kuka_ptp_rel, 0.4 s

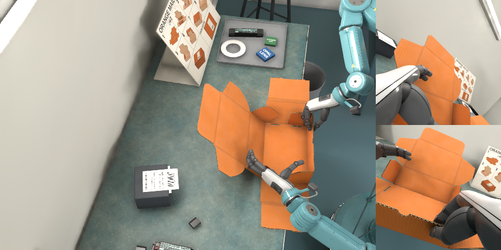R joints 115 34 -117 141 36 -74 134, 429 -63 869, 6 34 -94, 99 -11 2, 0, tips 13 40 124, 19 51 124, 3 54 125. L joints 20 24 -11 107 90 -39 27, 536 99 908, 3 -100 -7, -100 -3 -7, 96, tips 15 34 108, 21 -128 108, 4 -129 110. Torso joints 206. Base. Camera 577 889 2114, 18 -57 -80, -97 -23 -5

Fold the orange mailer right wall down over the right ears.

R: PTP_REL {A1 0.00, A2 0.02, A3 -0.02, A4 -0.04, A5 0.00, A6 0.06, A7 -0.03}
R: SET_middle({middle_x -0.2, middle_y -1.0, middle_z 0.0})
L: PTP_REL {A1 -5.08, A2 -1.25, A3 0.97, A4 1.73, A5 0.28, A6 3.16, A7 -4.78}
L: SET_thumb({thumb_x -0.2, thumb_y -2.0, thumb_z 2.0})
L: SET_index({index_x 0.1, index_y 0.7, index_z 0.8})
L: SET_middle({middle_x -0.1, middle_y 1.1, middle_z 0.6})
